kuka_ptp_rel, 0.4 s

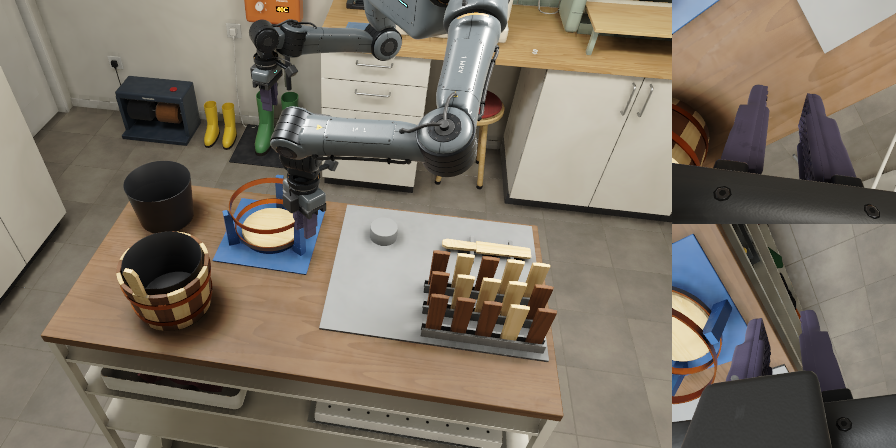R joints -18 -1 2 124 0 -106 43, 319 -260 280, 0 0 -100, -72 -70 0, 25. L joints 50 49 -69 100 -83 -26 149, 420 271 280, 1 0 -100, -25 97 0, 25. Torso joints 756. Base. Camera 729 1114 1155, -30 -66 -69, -91 41 1

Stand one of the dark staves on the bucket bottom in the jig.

R: PTP_REL {A1 -0.04, A2 -0.01, A3 -0.11, A4 -0.01, A5 0.00, A6 0.04, A7 0.10}
L: PTP_REL {A1 0.00, A2 0.11, A3 0.01, A4 0.04, A5 -0.02, A6 0.02, A7 -0.04}
SET_base({forward 33.9, left -107.8, turn_left 9.32})
